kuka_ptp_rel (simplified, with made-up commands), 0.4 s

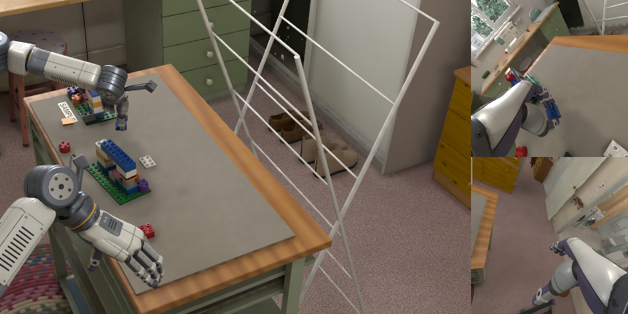R joints 94 30 -69 94 -118 95 -123, 615 -107 295, 0 0 -100, 100 0 0, 96, tips 15 -12 123, 21 106 124, 4 106 125, -13 107 122, -28 104 102. L joints 76 85 -85 91 54 -94 110, 429 652 79, 0 0 -100, 21 -98 0, 29, tips 16 -24 124, 23 -68 126, 7 -68 125, -10 -41 61, -21 -40 56. Torso joints 695. Base. Camera 855 -947 1214, -5 79 -61, 100 9 4

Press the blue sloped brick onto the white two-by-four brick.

R: PTP_REL {A1 0.00, A2 0.03, A3 0.01, A4 0.05, A5 0.01, A6 0.01, A7 0.01}
L: PTP_REL {A1 0.08, A2 5.86, A3 1.47, A4 12.34, A5 -1.90, A6 4.38, A7 -8.83}
L: GRIP(13.7)
